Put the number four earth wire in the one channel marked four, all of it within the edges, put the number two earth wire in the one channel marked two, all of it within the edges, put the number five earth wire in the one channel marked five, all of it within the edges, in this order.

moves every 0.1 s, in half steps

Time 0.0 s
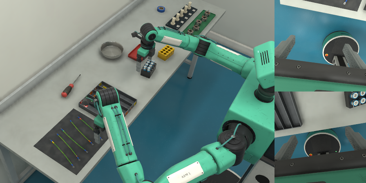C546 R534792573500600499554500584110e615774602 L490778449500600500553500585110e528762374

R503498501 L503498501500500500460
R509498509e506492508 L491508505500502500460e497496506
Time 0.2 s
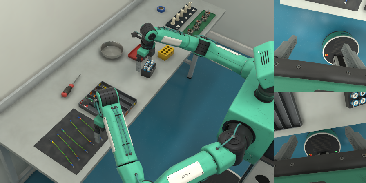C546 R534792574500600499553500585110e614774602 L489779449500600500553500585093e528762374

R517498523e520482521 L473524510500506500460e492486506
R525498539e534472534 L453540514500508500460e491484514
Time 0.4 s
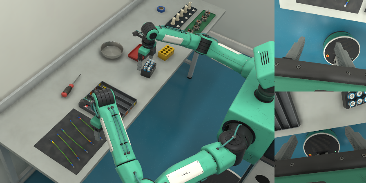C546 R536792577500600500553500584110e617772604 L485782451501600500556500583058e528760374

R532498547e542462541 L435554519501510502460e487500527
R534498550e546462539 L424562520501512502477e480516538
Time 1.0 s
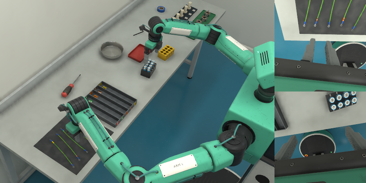C546 R544792590500600500554500584110e630762615 L459805457501600500567500574024e522764387

R506498508 L421570522501512502500
L424570520501510502500
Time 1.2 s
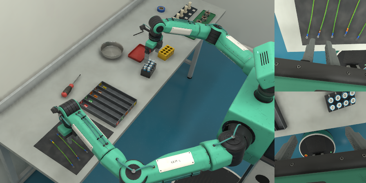C546 R545792591500600499554500584110e631762616 L450813459501600500570499571024e519767395

L431570519499508503500
R504498498 L445560516499506503500
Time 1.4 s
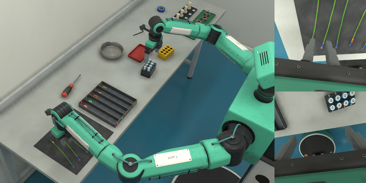C546 R544792591500600499554500584110e631762616 L443821461501600500572499569024e517769403

L463548511
L479530507
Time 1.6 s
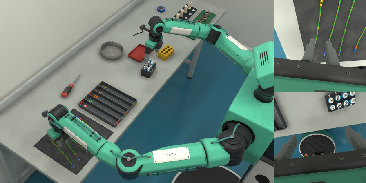C546 R545792591500600499554500584110e631762616 L439826462501600500573500569024e517771409

hold
hold
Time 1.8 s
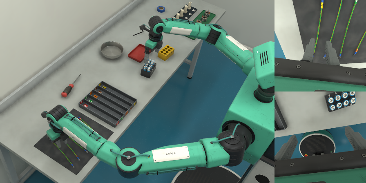C546 R545792590500600499554500584110e631762616 L438826462500600500573500569024e516772411

L504498498
hold
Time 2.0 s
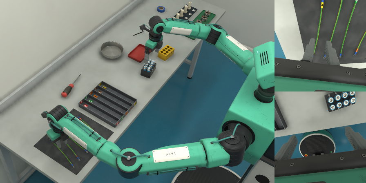C546 R545792590500600499554500584110e631762616 L438826462500600500573500569024e516772410

hold
R505498502 L504496500
hold
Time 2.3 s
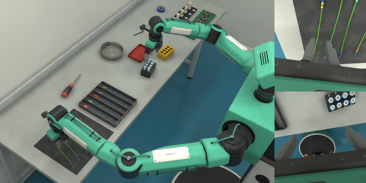C546 R545792591500600499554500584110e631762616 L438826462500600500573500569024e516772410

hold
hold
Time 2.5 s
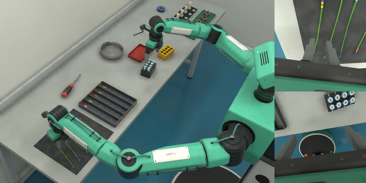C546 R545792591500600499554500584110e631762616 L439826462500600500573500569024e517772410

L503500501
L500518500
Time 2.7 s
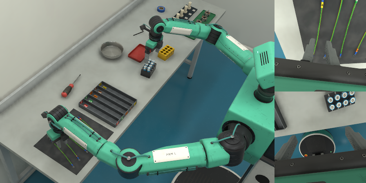C546 R545792591500600499554500584110e631762616 L438827462500600500573500569024e517772410

L498538496
L497548495
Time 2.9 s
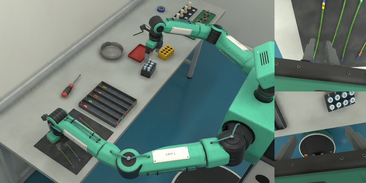C546 R545792591500600499554500584110e631762616 L438832462500600500573500569024e517774411

L498548496
L501542497
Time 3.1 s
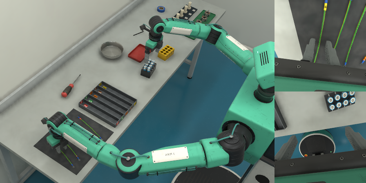C546 R545792591500600499554500584110e631762616 L437838461500600500573500569024e517776412

L502532499
L503520501
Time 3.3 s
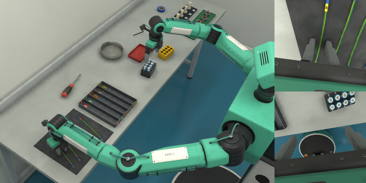C546 R545792591500600499554500584110e631762616 L437841461500600500573500569024e517778413

L504512500
L504506500
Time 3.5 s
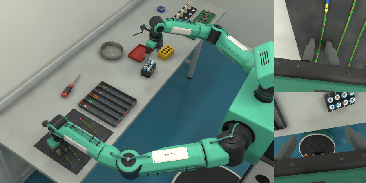C546 R545792591500600499554500584110e631762616 L437842461500600500573500569024e517778413

hold
L503506501500500500476
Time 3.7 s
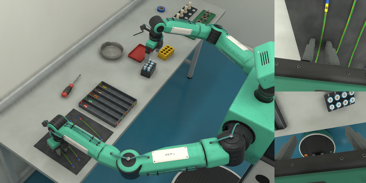C546 R545792591500600499554500584110e631762616 L437842461500600500573500569024e517779413

hold
hold
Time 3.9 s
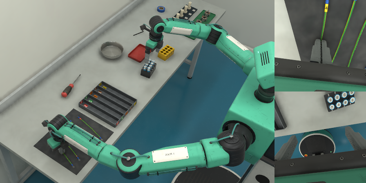C546 R545792591500600499554500584110e631762616 L437842461500600500573500569001e517779413

hold
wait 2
L504482498
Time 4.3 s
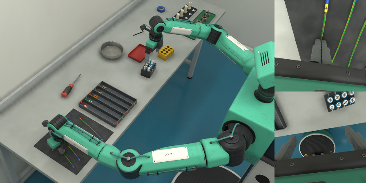C546 R545792591500600499554500584110e631762616 L437842461500600500573500569001e517779413

L504454498
L504422503
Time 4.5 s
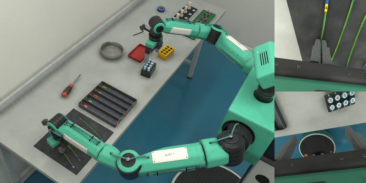C546 R545792591500600499554500584110e631762616 L437838461500600500573500569001e517777412

L512408510e492458502
L529420537500498500500
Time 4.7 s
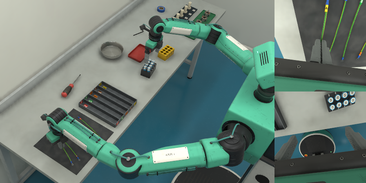C546 R545792591500600499554500584110e631761616 L438828462500600500573500569001e517773411

L543446563500496500500
L551476579500496500500
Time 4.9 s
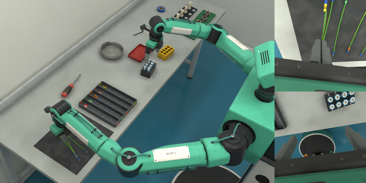C546 R545792591500600499554500584110e632761616 L442822469499600500572501570001e516771411

L555492586500494500500
L558500587499494498500
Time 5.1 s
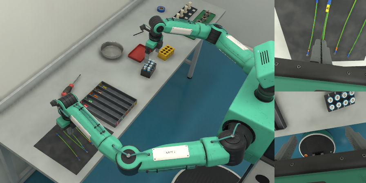C546 R545792591500600499554500584110e631761616 L448821478499600500570501571001e516772414

L558500587499494498500e498504547
L555500586502492499500
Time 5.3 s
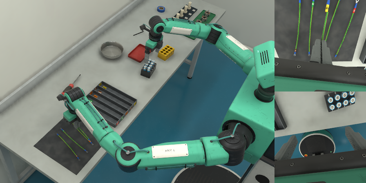C546 R545792591500600499554500584110e631761616 L454821488500600499568501573001e516772418

L556500588502492499500
L557500585500492500500
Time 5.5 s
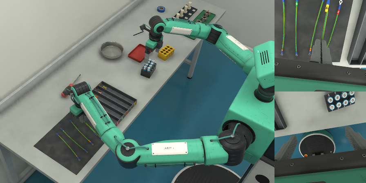C546 R545792591500600499554500584110e631761616 L460822498500600500566500575001e516773423

L557500585500494500500
L557502585500492500500e505504561
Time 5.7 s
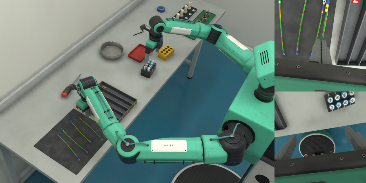C546 R545792591500600499554500584110e631761616 L466822508500600500564500577001e516774429

L557502585500492500500e507502564
L556498588502492499500e510504570
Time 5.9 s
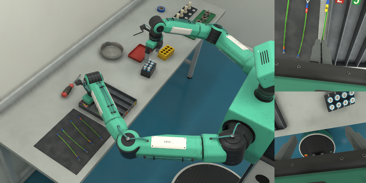C546 R545792591500600499554500584110e632761616 L472822517500600499561501579001e517774435

L555500586502492499500e512504573
L555500586500494500500
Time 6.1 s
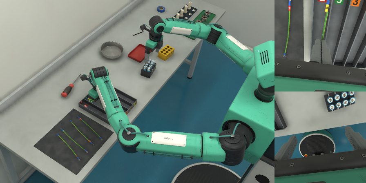C546 R545792591500600499554500584110e632761616 L478823527500600500559500581001e518775443

L556500584501494502500
L557500585501494502500
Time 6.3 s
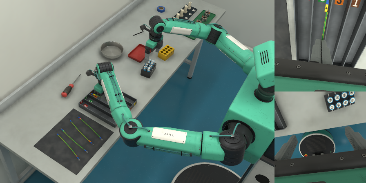C546 R545792591500600499554500584110e631761616 L484823537500600500557500582001e520775450

L554500584500494500500
L552500581500496500500
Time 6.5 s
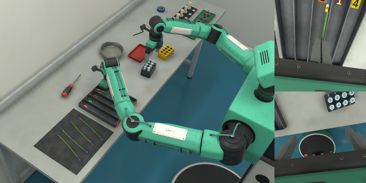C546 R545792591500600499554500584110e632761616 L490823546500600500555500584001e523775459

L548500574500496500500e531490572
L539498556
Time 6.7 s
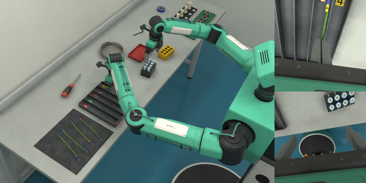C546 R545792591500600499554500584110e631761616 L495824555500600499554501584001e526774467

L529496541
L515500519
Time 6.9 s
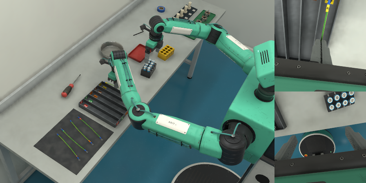C546 R545792591500600499554500584110e632761616 L499823560500600499553501585001e528774471

hold
L501498497
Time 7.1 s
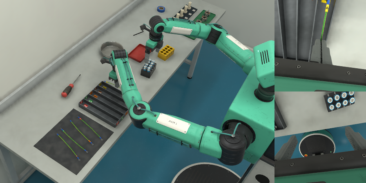C546 R545792591500600499554501584110e632761616 L499823561500600499553501585001e529774472

hold
hold
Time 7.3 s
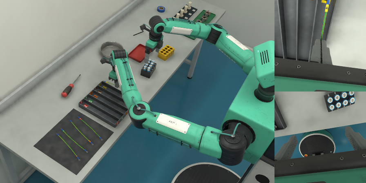C546 R545792591500600499554500584110e632761616 L499823561500600499553501585001e529774472

hold
hold
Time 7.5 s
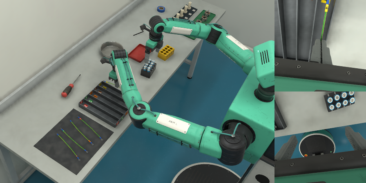C546 R545792591500600499554501584110e632761616 L499823561500600499553500585001e529774472

L502498495
hold
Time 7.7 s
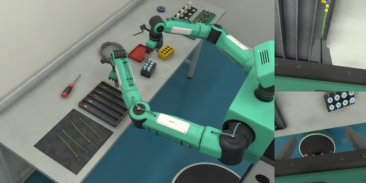C546 R545792591500600499554501584110e632761616 L499823561500600499553500585001e528774472

hold
hold
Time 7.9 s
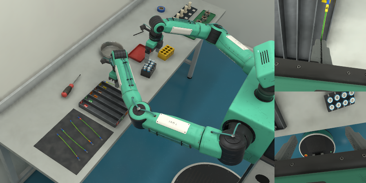C546 R545792591500600499554500584110e632761616 L499823560500600499553500585001e528774472

hold
L501518497
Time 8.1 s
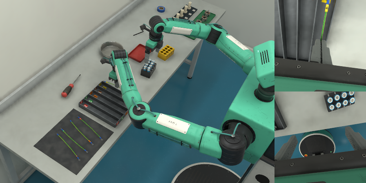C546 R545792591500600499554501584110e632761616 L499823560500600499553500585001e528774472

L501538497500498500500
L501550497
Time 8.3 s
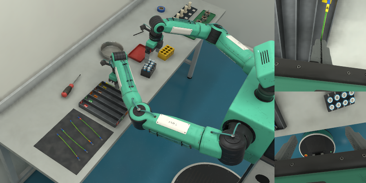C546 R545792591500600499554500584110e632761616 L499828560500600499553501585001e529776472

L501550497
L501546497
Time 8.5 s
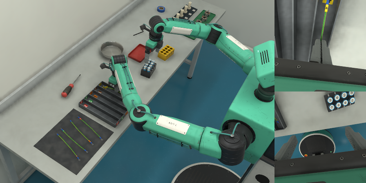C546 R545792591500600499554500584110e632761616 L499834560500600499553501585001e530779472

L501534497
L501524497
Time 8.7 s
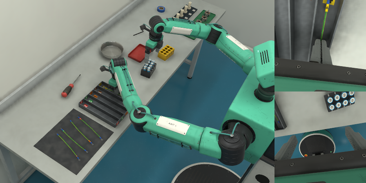C546 R545792591500600499554500584110e632761616 L499838560500600499553501585001e531781472

L501514497501500502510
L501506497503500501509
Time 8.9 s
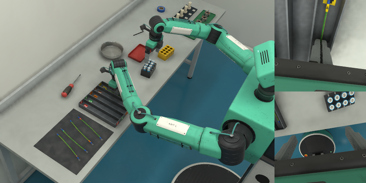C546 R545792591500600499554501584110e632761616 L499840560500600499553501585011e531782472

hold
L501498497500500500500
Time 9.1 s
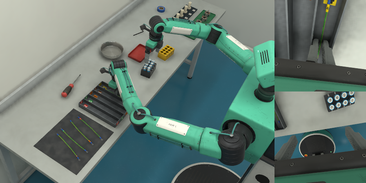C546 R545792591500600499554500584110e632761616 L499840560500600500553500585010e531782472

hold
hold
